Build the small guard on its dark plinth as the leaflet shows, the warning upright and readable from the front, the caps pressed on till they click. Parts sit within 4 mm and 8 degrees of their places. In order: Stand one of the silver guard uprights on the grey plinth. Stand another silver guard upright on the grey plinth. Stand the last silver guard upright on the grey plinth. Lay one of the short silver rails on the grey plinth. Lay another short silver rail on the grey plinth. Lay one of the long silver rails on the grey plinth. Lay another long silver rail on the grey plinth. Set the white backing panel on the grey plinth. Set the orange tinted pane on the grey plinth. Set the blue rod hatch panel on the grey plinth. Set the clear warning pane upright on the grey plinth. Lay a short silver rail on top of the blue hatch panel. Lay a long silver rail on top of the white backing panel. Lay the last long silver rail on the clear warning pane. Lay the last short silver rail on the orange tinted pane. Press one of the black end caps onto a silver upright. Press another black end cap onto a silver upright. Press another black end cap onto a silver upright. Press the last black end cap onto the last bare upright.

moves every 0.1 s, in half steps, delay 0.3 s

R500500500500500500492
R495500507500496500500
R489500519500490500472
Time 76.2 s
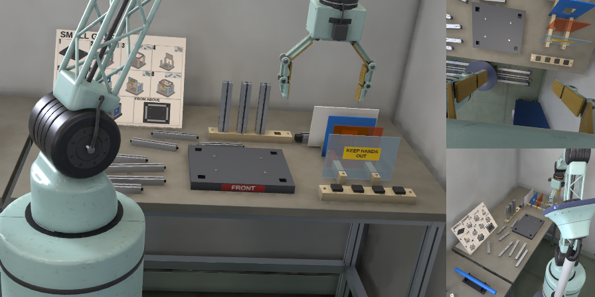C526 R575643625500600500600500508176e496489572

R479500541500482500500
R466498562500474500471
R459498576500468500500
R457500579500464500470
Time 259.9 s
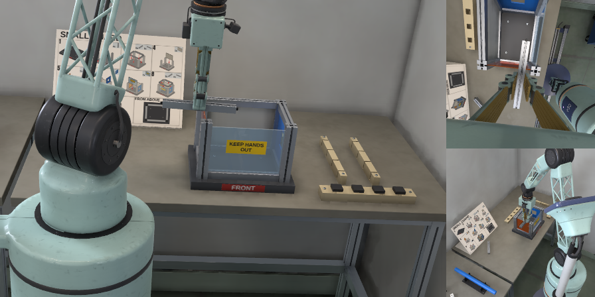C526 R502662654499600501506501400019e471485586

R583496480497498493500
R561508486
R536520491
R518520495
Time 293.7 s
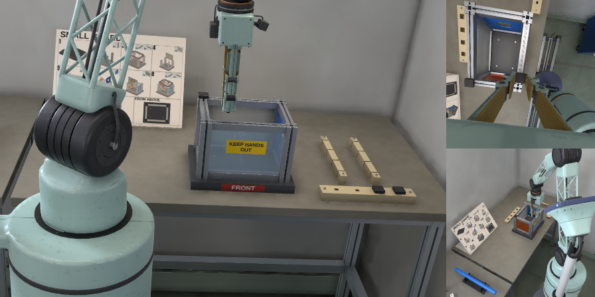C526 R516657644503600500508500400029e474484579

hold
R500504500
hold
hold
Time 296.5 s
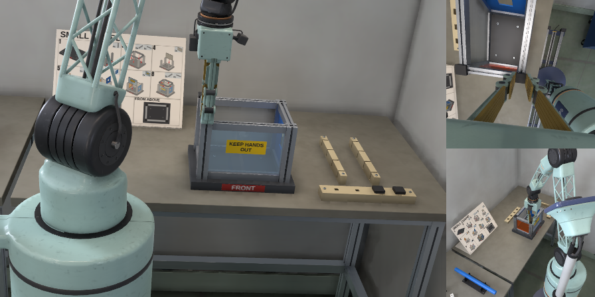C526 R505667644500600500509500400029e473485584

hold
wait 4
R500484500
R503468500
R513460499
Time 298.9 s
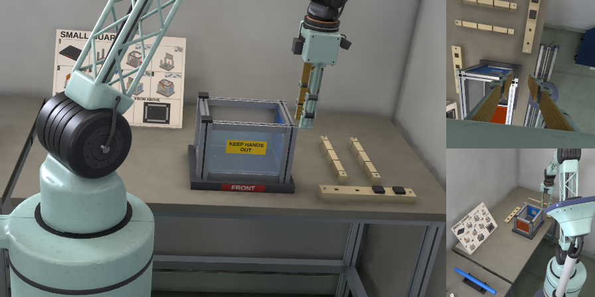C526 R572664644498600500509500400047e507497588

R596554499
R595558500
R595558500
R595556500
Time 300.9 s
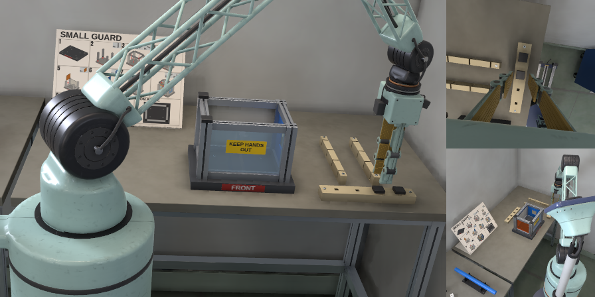C526 R630699644500600500509500400046e554536599

R500530500
R500518500501502498500
hold
R500502500
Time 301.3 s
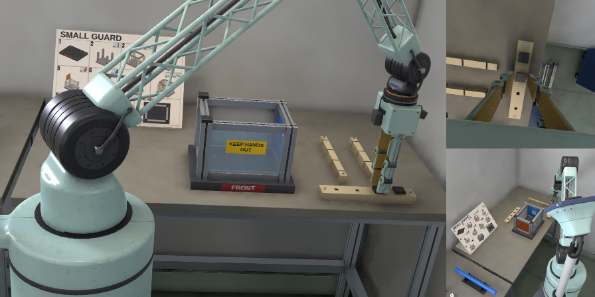C526 R629707644500600499509499400044e557540601

hold
R500500500500500500460
R500498500500500500460
R500500500500500500460
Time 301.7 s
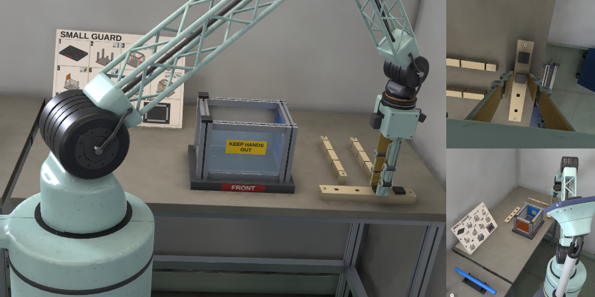C526 R630709644500600500508500400044e558541602

R500500500500500500463
hold
hold
hold
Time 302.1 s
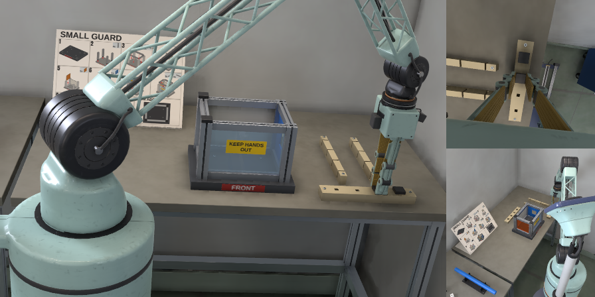C526 R630709644500600500508500400029e558541602

hold
R500486500
R499468502
R487446508
R475434519
R456428535
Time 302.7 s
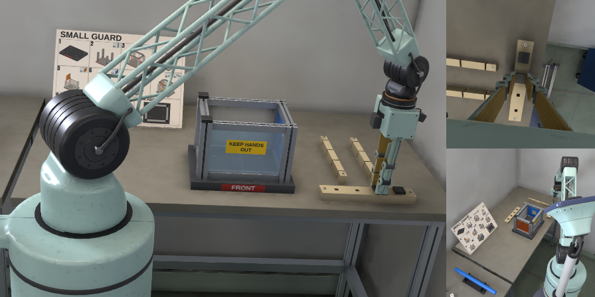C526 R630708644501600500508500400029e557540601

R438434547
R427438556
R425438558
R425438558
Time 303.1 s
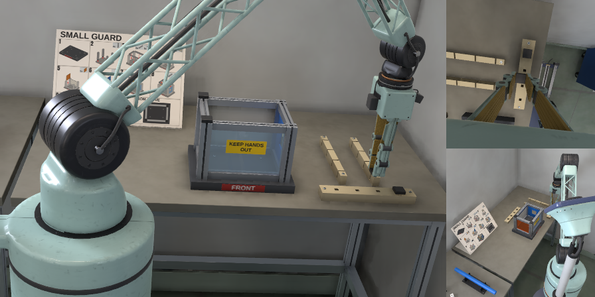C526 R624695648501600501508501400029e549531601

R424442557
R423444558
R422448560
R420450561
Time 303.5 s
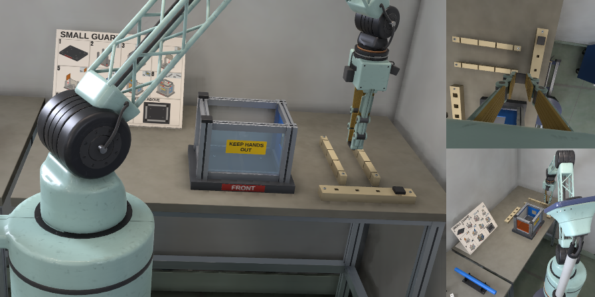C526 R608681660502600500508500400029e535521604

R419450563
R419454563
R420458561
R427464556
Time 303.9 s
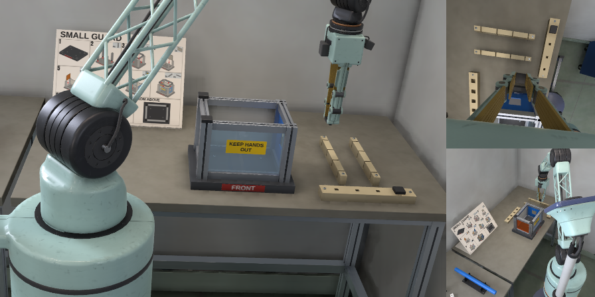C526 R591669673502600500508500400029e521514608

R436472550
R452490537
R471508524
R488516511
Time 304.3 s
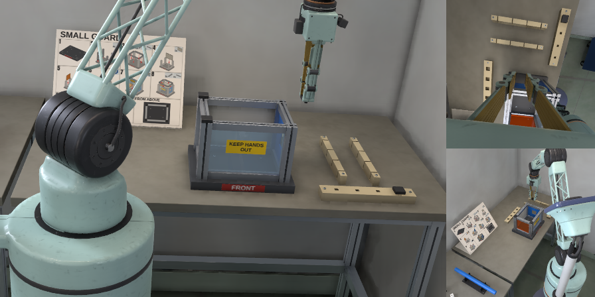C526 R574660686502600499508499400029e509509611

R496514502
R500508500
hold
hold
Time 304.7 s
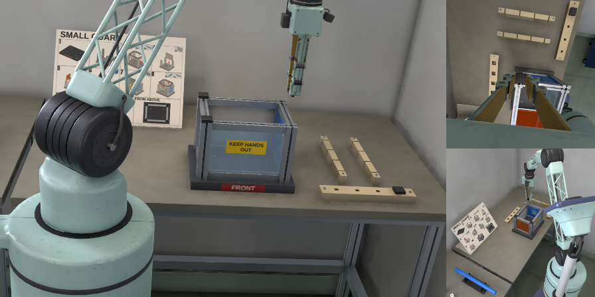C526 R567660691501600499508499400029e506509614

hold
hold
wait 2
R486502500
R472502498
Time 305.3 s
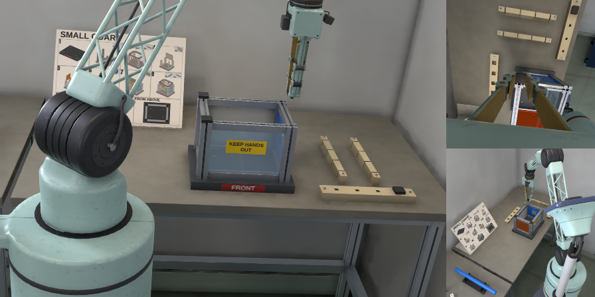C526 R566661691500600500508500400029e507510614

R465504498
R467508499
R478516500499498502500
R493518500
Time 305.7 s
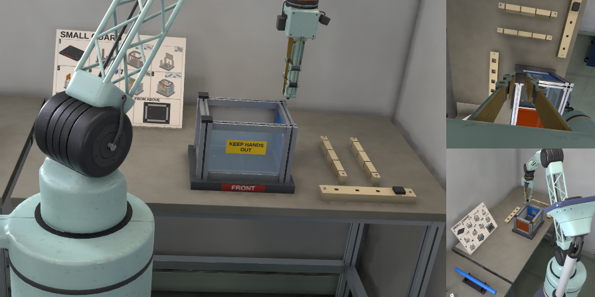C526 R563661691501600500508500400029e505509614

R500518500
R500518500
R500516500
R500516500
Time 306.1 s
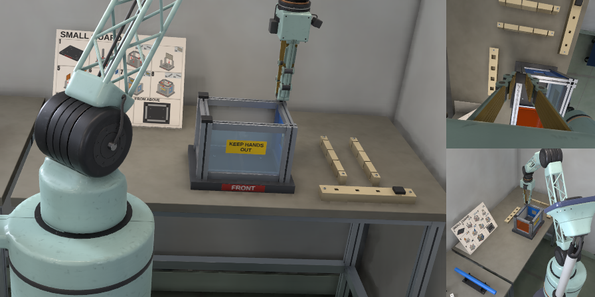C526 R559664691500600500509499400029e503508615

R500518500
R500524500
hold
hold
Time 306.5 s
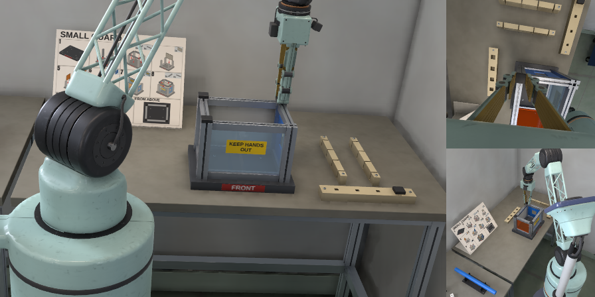C526 R559666691500600500509500400029e504509616

R500514500
R500504500500500500515
R500502500
R500500500
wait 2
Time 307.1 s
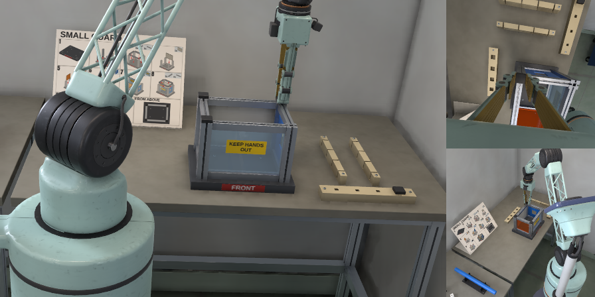C526 R559666691500600500509500400030e504509616

hold
hold
hold
R500484500
R500468500
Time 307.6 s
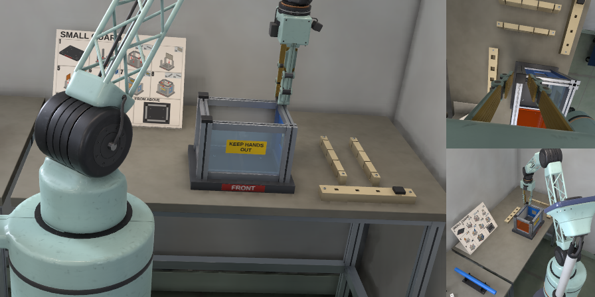C526 R559666691500600500509500400044e504509616

R505460496
R515468493
R531486483
R550502474
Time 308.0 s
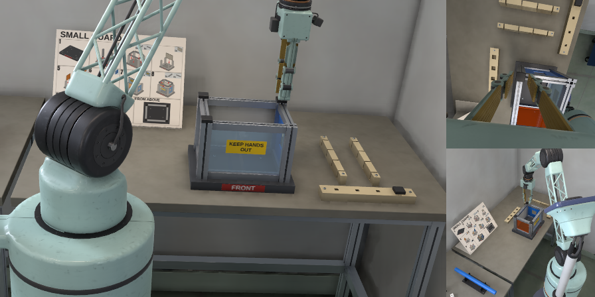C526 R559662691501600500509500400044e503508614

R571518462
R587524453500500500503
R594524449
R594524449
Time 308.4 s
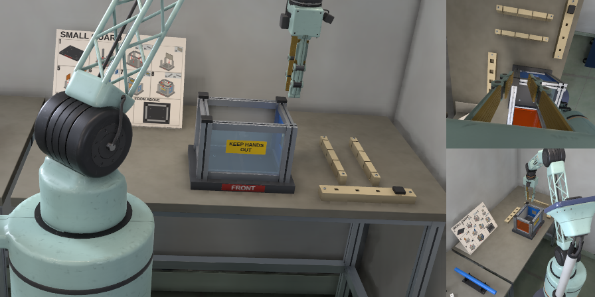C526 R567660686500600500509500400044e505507611

R592526449
R590532451
R592536452
R590540451
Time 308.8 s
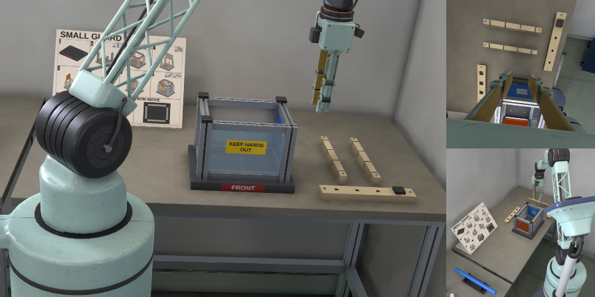C526 R587665676499600500509500400047e518512608

R589542453
R588546451
R587548453
R587550453
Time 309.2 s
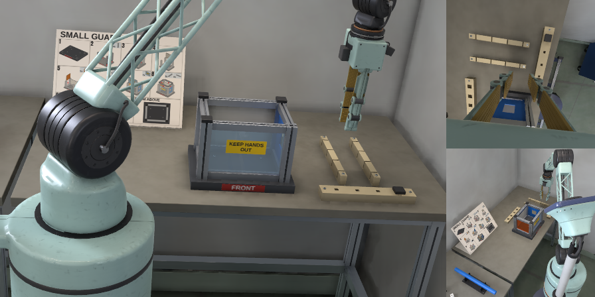C526 R607673665499600500509500400047e531519605

R584550454
R585550455
R580550459
R571548462
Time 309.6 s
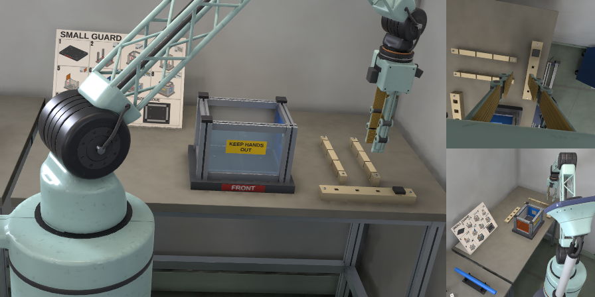C526 R626683655499600500509500400047e545529602

R548544473
R529538486
R513528495
R504516498
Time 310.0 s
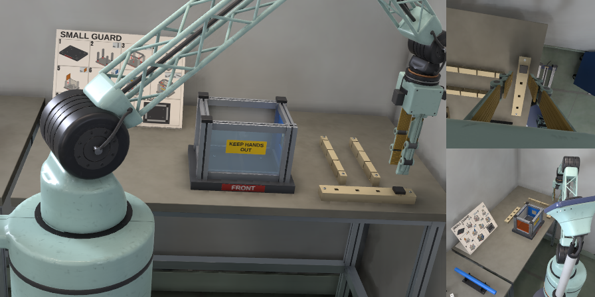C526 R642693646498600500509500400047e558540599

hold
R499502502
hold
hold
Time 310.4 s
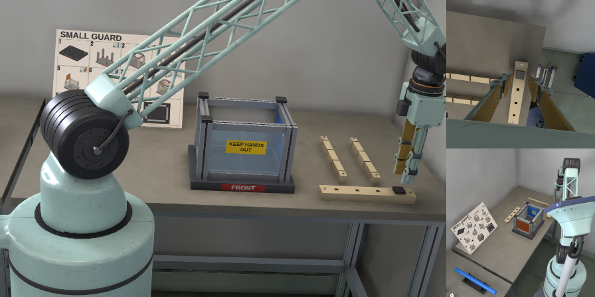C526 R645699645500600500509500400047e562544599

R499516502500500500497
R497532500500502500500
R499544502
R497540500
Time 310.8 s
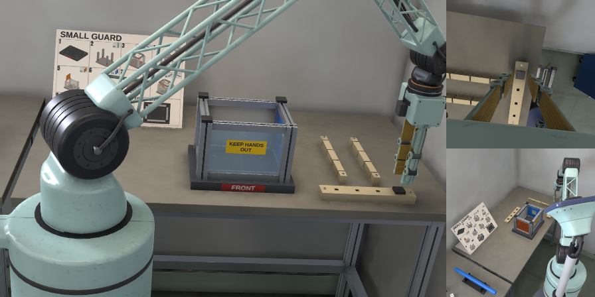C526 R645699645500600500509500400047e562544599

R500528500
R500518500
hold
hold
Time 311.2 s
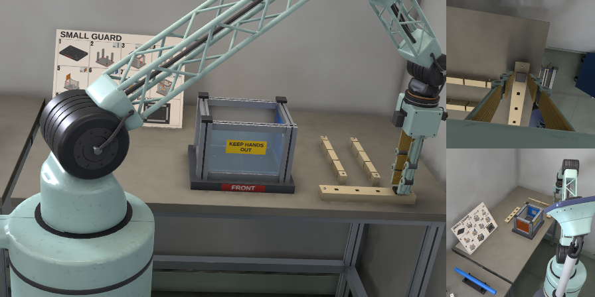C526 R644708645500600500508500400044e564548601

hold
R500500500500500500460
R500500500500500500460
R500500500500500500460
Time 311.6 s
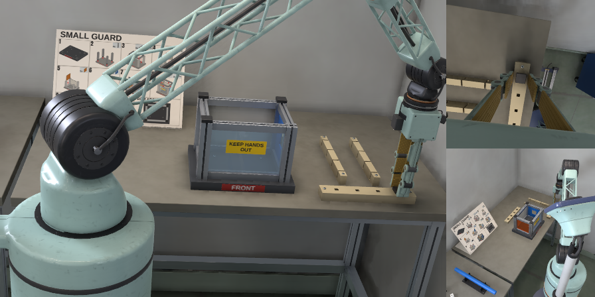C526 R644709645500600500508500400044e565549601

hold
R500500500500500500466
hold
hold
hold
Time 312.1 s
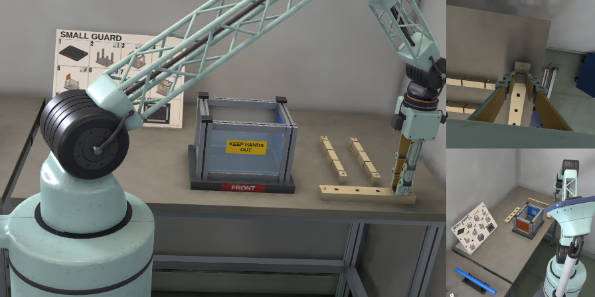C526 R644709645500600500508500400029e565549601

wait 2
R500486500
R498470499
R487448501
R473434503
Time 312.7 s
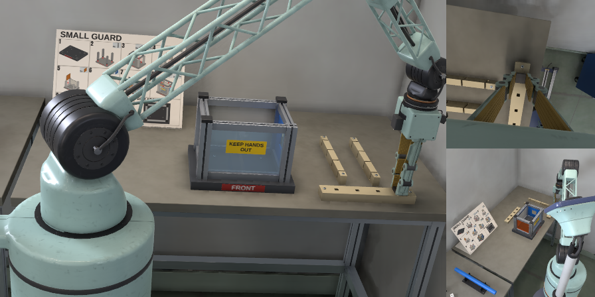C526 R644709645500600500508500400029e565549601

R447428502
R426432504
R413436505
R411436506
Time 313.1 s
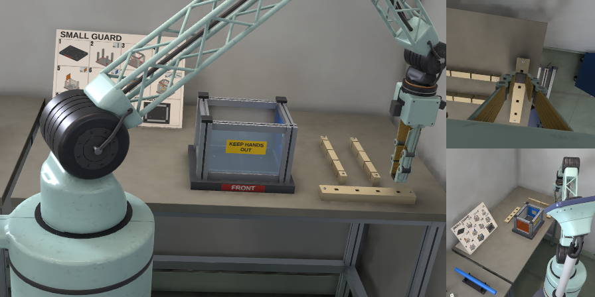C526 R640697646501600501508501400029e560542599

R409440505
R408442506
R406444505
R405444507
